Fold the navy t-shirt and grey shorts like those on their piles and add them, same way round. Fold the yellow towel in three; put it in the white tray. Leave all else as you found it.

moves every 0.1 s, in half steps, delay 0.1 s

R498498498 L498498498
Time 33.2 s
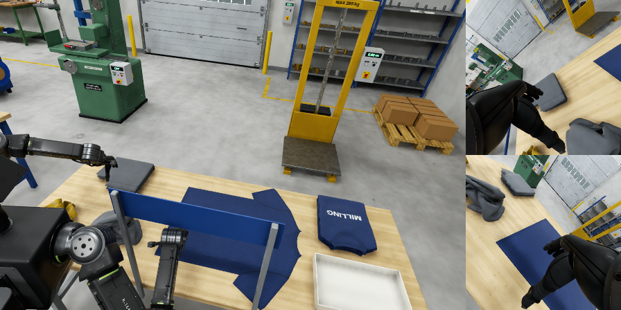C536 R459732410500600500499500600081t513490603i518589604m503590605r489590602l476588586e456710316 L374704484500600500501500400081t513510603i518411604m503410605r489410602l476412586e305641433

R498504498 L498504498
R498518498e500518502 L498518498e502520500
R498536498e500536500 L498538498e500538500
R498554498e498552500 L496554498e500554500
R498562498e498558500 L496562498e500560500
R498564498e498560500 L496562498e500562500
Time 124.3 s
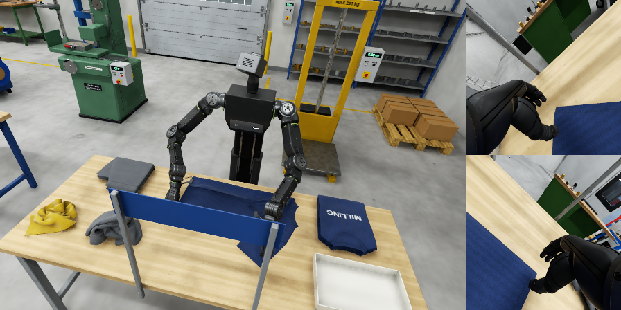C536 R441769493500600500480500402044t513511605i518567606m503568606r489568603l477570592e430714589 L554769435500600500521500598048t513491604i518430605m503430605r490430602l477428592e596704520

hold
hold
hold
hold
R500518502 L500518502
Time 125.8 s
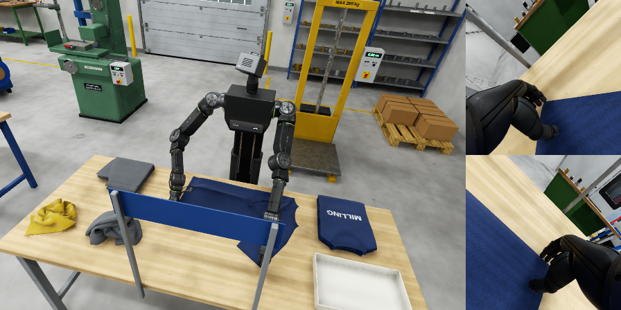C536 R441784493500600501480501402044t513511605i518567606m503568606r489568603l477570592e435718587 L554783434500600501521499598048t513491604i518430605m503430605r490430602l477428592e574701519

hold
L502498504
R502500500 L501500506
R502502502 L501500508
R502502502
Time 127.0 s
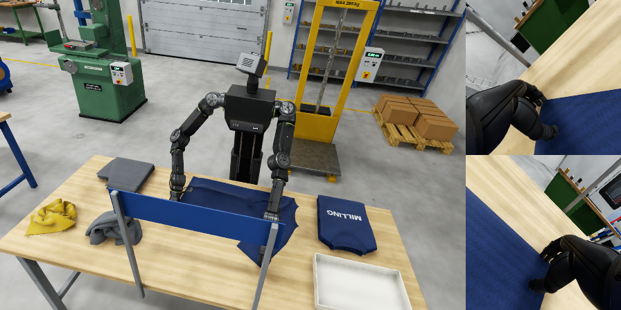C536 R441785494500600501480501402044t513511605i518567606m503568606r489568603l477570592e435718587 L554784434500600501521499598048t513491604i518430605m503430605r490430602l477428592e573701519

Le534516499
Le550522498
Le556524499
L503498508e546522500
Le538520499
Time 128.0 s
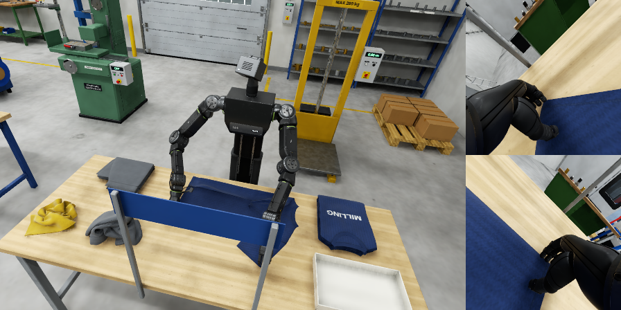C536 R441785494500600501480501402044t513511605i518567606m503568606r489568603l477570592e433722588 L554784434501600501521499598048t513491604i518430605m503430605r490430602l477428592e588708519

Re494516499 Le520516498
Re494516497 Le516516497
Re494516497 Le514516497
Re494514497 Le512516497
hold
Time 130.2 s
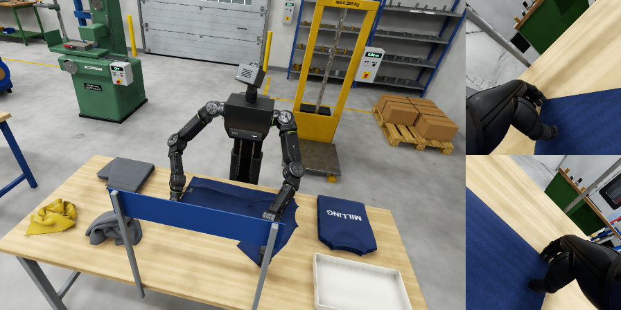C536 R441786493500600501480501402044t513511605i518567606m503568606r489568603l477570592e430728589 L554784434500600501521499598048t513491604i518430605m503430605r490430602l477428592e595715518

R500508502 L502508504
L502508504
L502508502
L500508502
Rr500497500l500496500 L500508502t500499501r500504500l500504500
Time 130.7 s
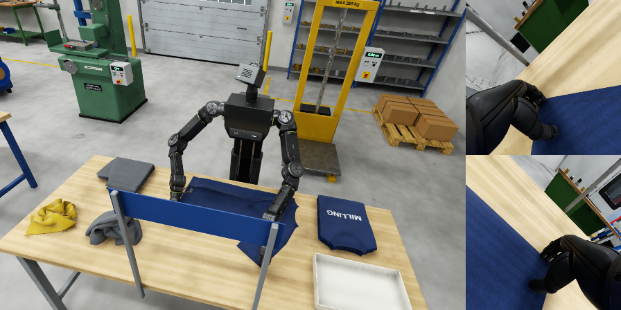C536 R441786493500600501480501402043t513511605i518567605m503567605r489568603l477570592e431728589 L554786434500600501521499598048t513491604i518430605m503430605r490430602l477428592e593715518

Rt501510498i500494499m500497499r500493500l500493500 Lt500489500i500505500m500503500r500506500l500506500
Rt501523495i500488498m500494499 Lt501476496i500512499m500506499
R502504502t502531491i500483497m500491498r500495500l500496500 Lt502468491i499517497m501509498r500503500
Rt502526491i499485496m500490498r500495500l500496500 L502504502t502473491i499518497m501510498r500505500l500505500
R502502502t501511496i500491498m500492499r500494500l500493500 Lt501489496i500511498m500508499r500508500l500507500
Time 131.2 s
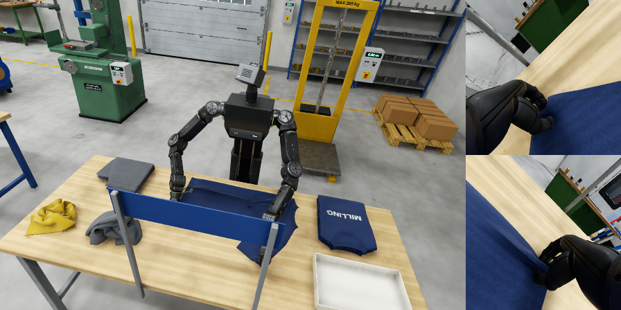C536 R441787493500600501480501402008t514536599i518554603m503560603r489561603l476563592e431728589 L554787434500600500521500598011t514464599i517443603m504438604r490436602l477434592e593715518

R500502502t500497502i500497500m500496501r500493500l500493500 L502502504t500504503i500503501m500505501r500508500l500508500
R500504502t499493504i500499501r500494500l501494500 Lt499508504i500500501r500507500l500507500
Rt499492504i500500501m500499501r500495500l501496500 L502504504t499509504i500499501r500505500l500505500
Rt499493503i500501501m500500501l500496500 Lt499507503r500504500l500504500
Rt499493502r500497500 Lt499506502i501498501
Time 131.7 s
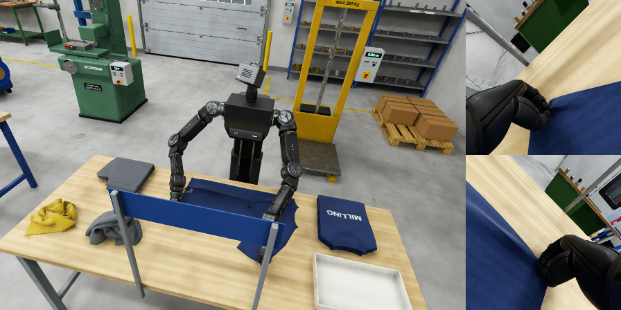C536 R441787493500600501480501402005t514534601i517551604m503554604r489551603l477554592e431728589 L554787434500600501521499598008t513467602i517448604m504444604r490447602l477445592e592715518

Rt499493502i500502501m500500501l500498500 Lt500505502m500500501
Rt499494502r500499500 Lt500504501i500497501
Rt499492502i500504501m500503501r500503500l500503500 Lt500506501i500495501m500498500r500497500l500497500
Rt499489502i500507501m500505501r500508500l500507500 Lt499509501i500493501m500496500r500493500l500493500
Rt499488502i500508501m500506501l500507500 Lt499510502i500492502m500495501r500492500l500492500
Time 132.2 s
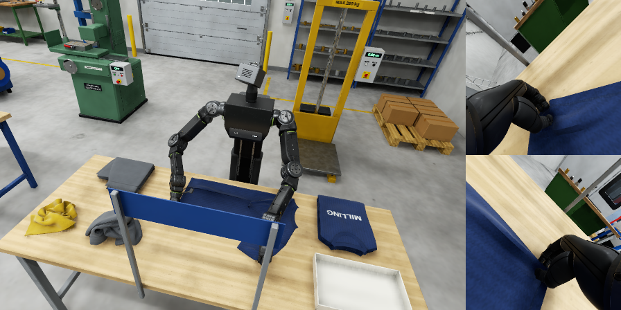C536 R441786493500600501480501402011t513529602i517552604m503554604r489553603l477554592e431728589 L554786434500600501521499598016t513474603i517446604m504443604r490445602l477444592e592715518

Rt500488502i500508501m500506501r500507500l500507500 Lt500510501i500492501m500495501r500494500l500494500
R500504502t500489502i500508501m500505501 Lt500509501i500492502
Rt499490502i501508501m500505501 Lt500509501i501492502m499497501
R500506502t499490502i501507501m500504501 Li501492502l500499500
Rt499497501i500501501m500501501r500497500l500497500 Lt500502501i500497501m500500501r500503500l500503500
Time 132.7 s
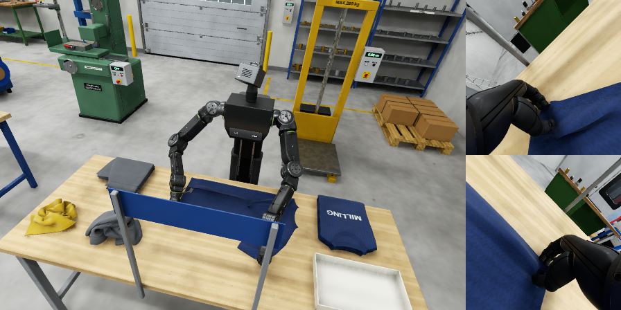C536 R441786494500600501480501402029t513519604i518561605m503560605r489560603l477561592e431728589 L554786434500600501521499598028t513482604i518442605m503439605r490439602l477438592e592715518

Rt500511498i500495499m500497499r500495500l500496500 L502506502t501491498i500503499m500502499r500506500l500506500
R500506502t502524493i499488497m500494498 Lt502481495i500508498m500505498r500506500l500506500
Rt504533486i499483495m500491497l500498500 L500504502t502476492i500511497m500506498
Ri500487496m500492498r500498499l500498500 L500504504t502476490i499513496m500507498r500502500l500502500
Rt502514493i500490497m500493499r500497500l500497500 Lt502483492i499511497m500507499r500503500l500503500
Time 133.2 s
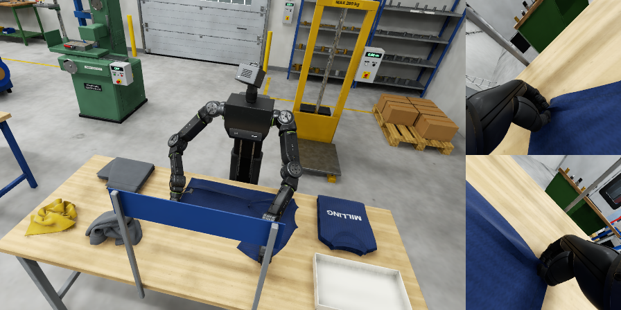C536 R441787493500600501480501402000t514539599i517551603m503553603r489554602l476557592e431728589 L554787434500600501521499598001t514462599i517450603m503446603r490446602l477444592e592715518

Rt502514493i500489497r500497500l500496500 Lt502487494i500509497r500503500l500503500
R502504502t501512494i499490497r500497500 L502504504t501490496i500509498r500504500l500504500
Rt501510496i500491498m500495499r500497500l501496500 Lt501495499i500507499m500501501r500504500l500504500
Rt500504499i500494499m500497500r500497500 Lt500500501i500505500m500499501
Rt499500501i500496500m500498500 Lt500502501i500504499m500499501r500503500l500503500
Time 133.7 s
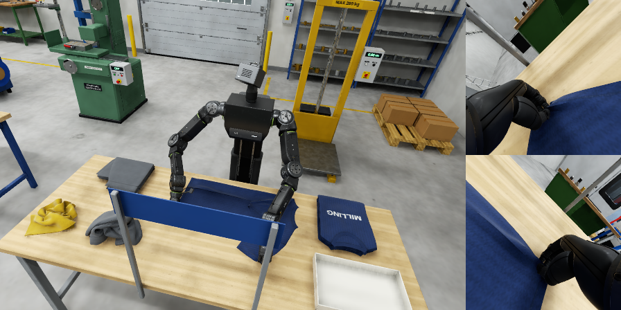C536 R441787493500600501480501402001t514538600i518551604m503552604r489549602l477551592e431728589 L554786434500600501521499598000t514463601i517451604m503450604r490452603l477450592e592715518

Rt499498502i500498500m500499500r500498500l500498500 Lt499503502i500503500r500503500
Rt500502500i500496499m500498500 Li500502500m500500501
Rt500504499i500495499m500497500r500498500 L502506504t499504502i500500501r500499500l500499500
Rt501511496i500492498m501495499l500499500 Lt499505502m500502501r500497499l500498500
Rt502520489i499486495m501493497 Lt500496499i500502500m500501500r500501499l500501500
Rt503522488i499485494m501492497r500499500l500499500 L502506504t502485494i500507497m500503498r500503500l500503500
R502506502t502521488l500499500 Lt502483493i500508497m500504498
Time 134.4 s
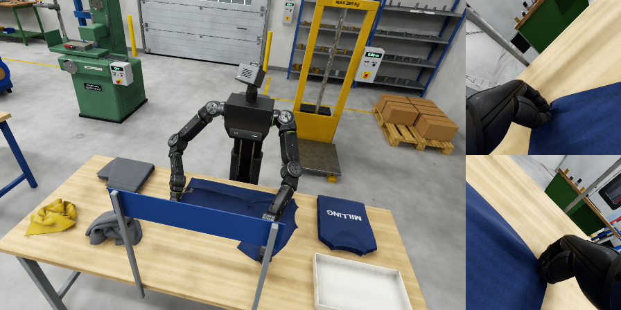C536 R441786493500600501480501402000t514538602i517550605m504550604r489547602l477549592e431728589 L554786434500600500521499598000t513464603i517453604m503452604r490454602l477452592e592715518

Rt503522487m500492497r500499500l500499500 Lt503480490i499511495m501505498l500502500
Rt503523487i500484494m500491497r500499500l500499500 Lt504475485i499515493m501505498
Ri500483493l500499500 Lt504475485
Rm500491496r500499500l500499500 Li500516493m500504498
R500506502t503524486r500499500l500499500 Lr500501500
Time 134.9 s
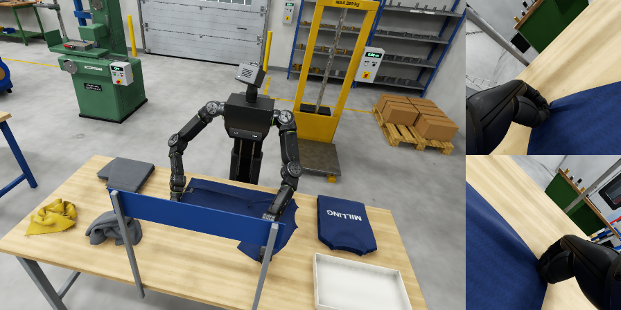C536 R441786493500600501480501402000t513538602i515550605m503549605r489545602l477547592e431728589 L554786434500600501521499598000t514460601i520453604m504454603r490455602l477454592e592715518

Lm500505498
L500502504t503485491i494510496l500501500
Lt502495498i497503499r500501500
Lt499522512i498490505m500495504r500501500l500502500
R500500502500500500500 Lt500517511i499495504m500499503r500505500l500505500
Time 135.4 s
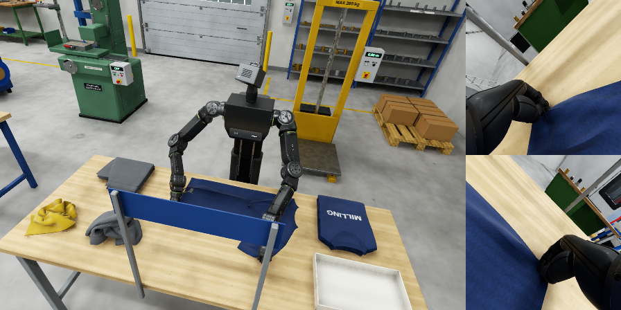C536 R441786493500600501480501402000t513538602i515550605m503549605r489545602l477546592e431728589 L554787435500600501521499598000t512446595i518461602m504456603r490457602l477455592e592715518

Li500497503m500501502r500505500l500505500
Rr500499500 Lt501513508i500500502m500503502
R500500500 Lt501512507i500502500m500504501
Rm501491496 Lm500505500
L502506502t502503502i498506498m501504499
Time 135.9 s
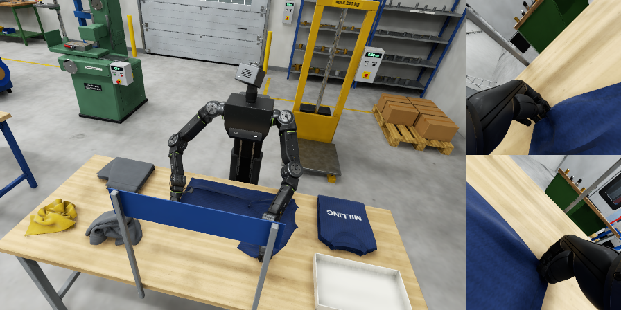C536 R441786493500600501480501402000t513538602i514550605m503549605r489544603l477546592e431728589 L554786434500600501521499598000t511450601i519458605m503460606r490461602l477460592e593715518

Lt503491496i497512495m501507497
L502504502t503494497i498510496m501504497r500498500l500498500
Ri502482493 L502502502t503509502i500500499m500494500r499491501l499493501
L502496504t502524504i501491500m500488500r500488500l499486501
Rl500499500 L500490504t502527505i500489501m500491500r500488500l500489500
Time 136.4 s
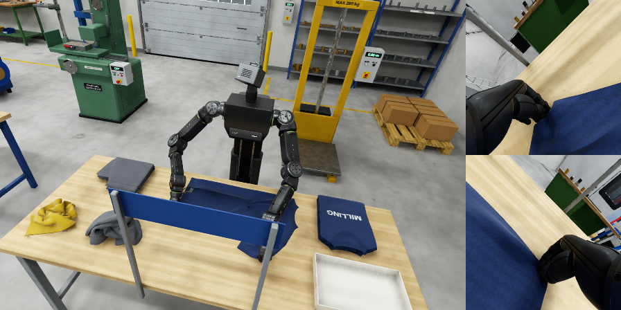C536 R441786493500600501480501402000t513538602i515550605m503549605r489544602l477546592e431728589 L554786434500600501521499598000t511450599i518457605m503458604r489454603l476453593e593715518

Rt504524486 L499482506t501517506i500497501m500497501r500500499l501499499
L499474506t501521507i500491502m500493502r500498500l501498499
L501474506t501526507i501485502m500487502r500493500l501494499
L501474506t502527506i501481502m500481502r500486500l500490500
L499478508t501533507i500475503m500481502r500484500l500487500
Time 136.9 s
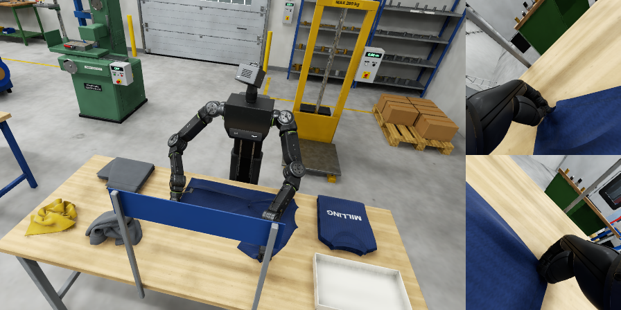C536 R441786493500600501480501402000t513538602i515550605m503549605r489544602l477545592e431728589 L554783435500600501521499598000t511462601i518451604m502447605r489443602l477443592e596714518

L499482508t501529504i499479502m501484501r500488500l500486500
Lt500516501i499489500m501490500r500492500
L502494504
Ll500498500
hold
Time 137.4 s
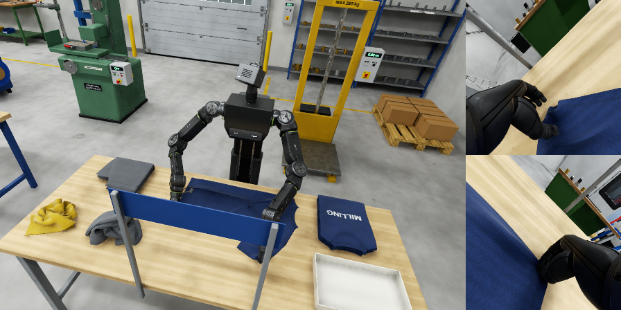C536 R441786493500600501480501402000t513538602i515550605m503549605r489544602l477545592e431728589 L554780435500600501521499598048t513491605i518430606m504430605r489430602l477428592e598714518

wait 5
L501500512502500500500t500504500i500496500m500496500r500496500l500499500
L500502520
L502508524
L502512520502498500500
L501518516
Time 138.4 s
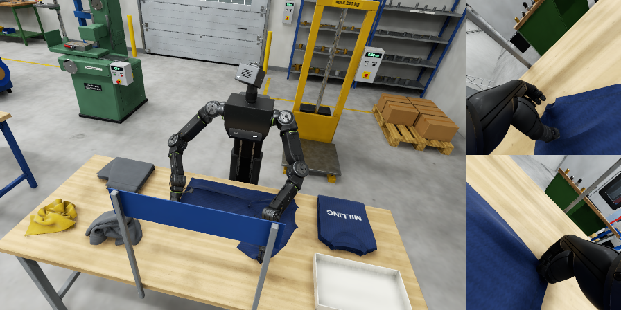C536 R441786493500600501480501402000t513538602i515550605m503549605r489544602l477545592e431728589 L554781438500600502520498598056t512495605i518426606m504426605r489426602l477427592e601715519

L501522510502500500500
L499518506
L500510504
hold
hold
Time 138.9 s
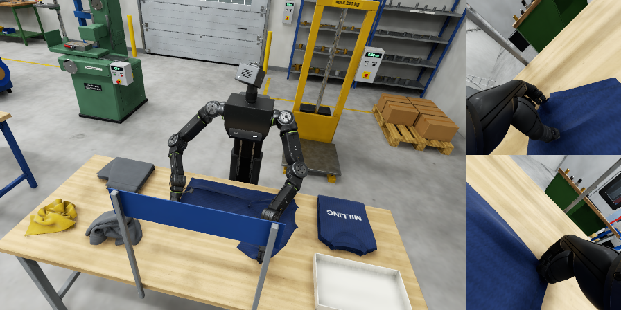C536 R441786493500600501480501402000t513538602i515550605m503549605r489544602l477545592e431728589 L554785439500600503520497598056t512495605i518426606m504426605r489426602l477427592e600716520

hold
L502500502
L502502502
L502504502
L500504502
L500506502
L500506502
L502506502
